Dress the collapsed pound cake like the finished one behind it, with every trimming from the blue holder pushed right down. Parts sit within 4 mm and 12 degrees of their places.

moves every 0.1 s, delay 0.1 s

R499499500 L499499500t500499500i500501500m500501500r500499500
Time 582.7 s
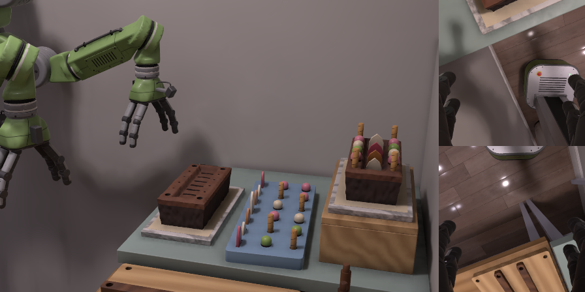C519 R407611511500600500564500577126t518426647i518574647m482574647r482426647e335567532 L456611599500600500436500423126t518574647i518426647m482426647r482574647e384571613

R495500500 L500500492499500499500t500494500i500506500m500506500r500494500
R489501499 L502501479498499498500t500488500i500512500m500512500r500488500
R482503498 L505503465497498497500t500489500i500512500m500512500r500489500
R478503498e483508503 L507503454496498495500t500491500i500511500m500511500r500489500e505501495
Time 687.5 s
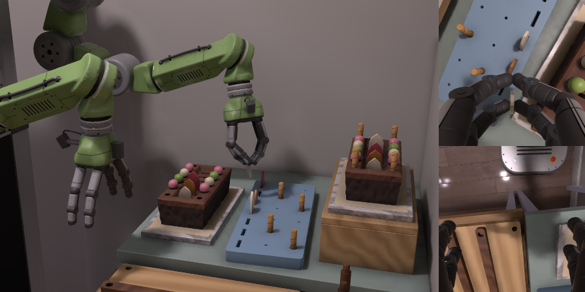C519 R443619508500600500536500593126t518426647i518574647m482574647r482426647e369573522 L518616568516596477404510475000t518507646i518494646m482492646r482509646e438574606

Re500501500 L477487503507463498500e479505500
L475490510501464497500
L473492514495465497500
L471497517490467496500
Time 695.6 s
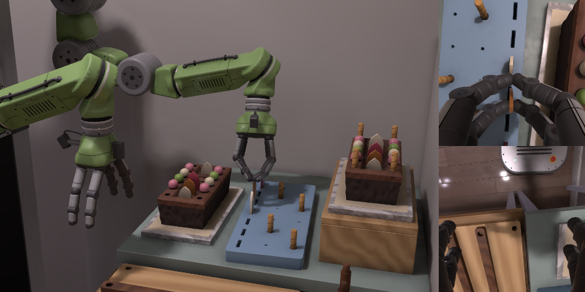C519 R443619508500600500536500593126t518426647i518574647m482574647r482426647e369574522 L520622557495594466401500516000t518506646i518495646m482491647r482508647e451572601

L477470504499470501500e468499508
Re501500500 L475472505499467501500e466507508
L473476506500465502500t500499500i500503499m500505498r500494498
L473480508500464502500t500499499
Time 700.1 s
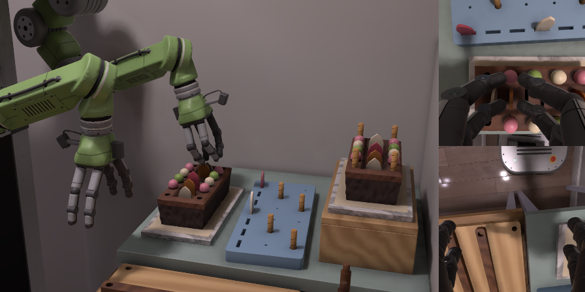C519 R443619508500600500536500593126t518426647i518574647m482574647r482426647e369574522 L496615571531595490468501405012t518514647i518486647m482486646r482514646e411576615

L527498495509525508500
L530502498508529507500
L529504502506532505500
L527506506503534502500
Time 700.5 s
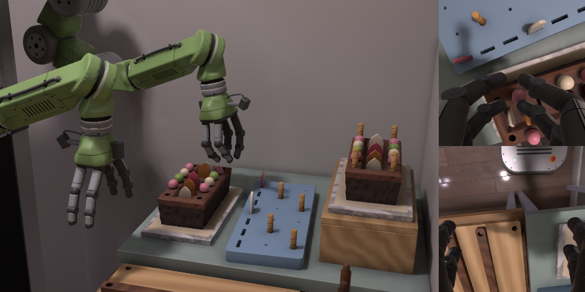C519 R443619508500600500536500593126t518426647i518574647m482574647r482426647e369574522 L506615570517598493435506424012t518514647i518486647m482486646r482514646e426573607

L524508511500535501500
L523509514497536500500
L523509516496536500500
L522510516495536500500
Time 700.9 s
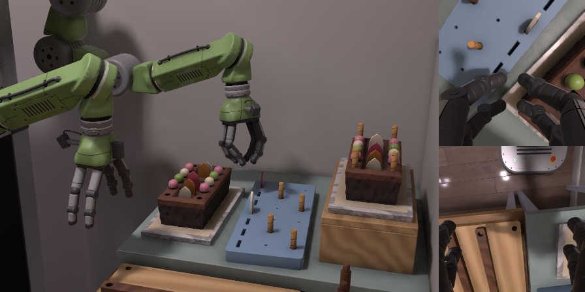C519 R443619508500600500536500593126t518426647i518574647m482574647r482426647e369574522 L517619574510598485406504465012t518514647i518486647m482486646r482514646e438574605

L520510516495534501500
L518509515495531501500
L516508514496527502500
L511505510497519501500
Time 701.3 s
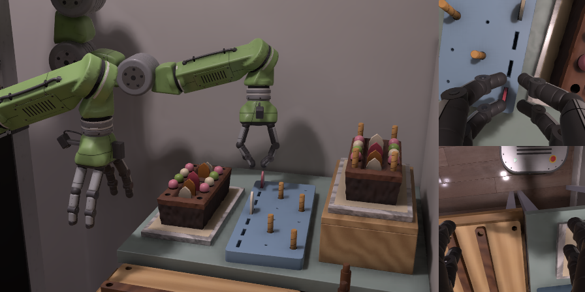C519 R443619508500600500536500593126t518426647i518574647m482574647r482426647e369574522 L525623580498597476401501511012t518514647i518486647m482486646r482514646e449574607

L504501505499509500500
hold
L498499500
hold
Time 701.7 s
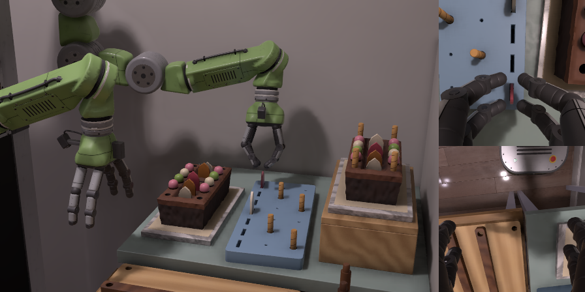C519 R443619508500600500536500593126t518426647i518574647m482574647r482426647e369574522 L527624582494597475403500523012t518514647i518486647m482486646r482514646e455573607

L499505500e500498500
L499513500
L499517500
L499515500
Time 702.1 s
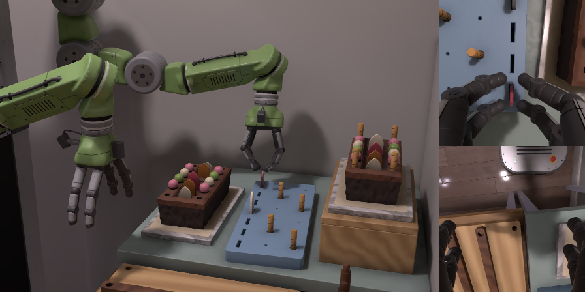C519 R443619508500600500536500593126t518426647i518574647m482574647r482426647e369574522 L527628582494597475403500523012t518514647i518486647m482486646r482514646e455572607

L499507500
hold
hold
L499499500
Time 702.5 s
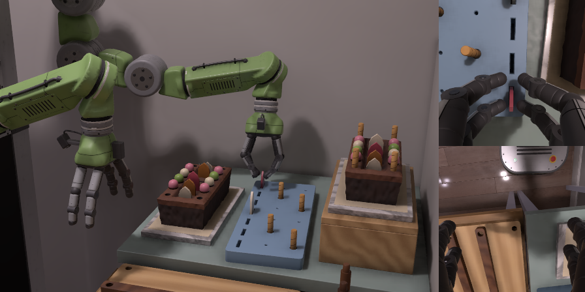C519 R443619508500600500536500593126t518426647i518574647m482574647r482426647e369574522 L527631582494597475403500523012t518514647i518486647m482486646r482514646e454574607

hold
Lt500494500i500506500m500505500r500495500
hold
Lt500494500i500506500m500505500r500495500
Lt500494500i500506499m500505500r500495500
L499493500m500505500r500495500
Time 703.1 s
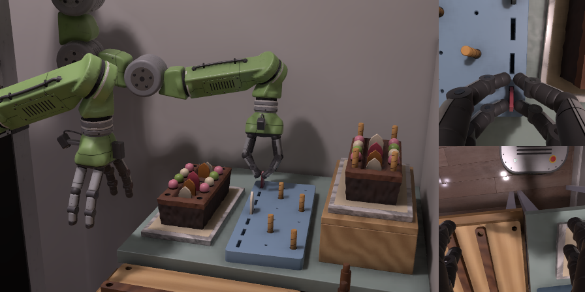C519 R443619508500600500536500593126t518426647i518574647m482574647r482426647e369574522 L527631582494597475403500523001t518508647i518491647m482490647r482510647e454575607

L499483500500501500500t500498499m500503499r500497499
L497474498500498500500t500497497i500506497m500505497r500495497
L492470495500491501500t500497498
L485469490500483501500
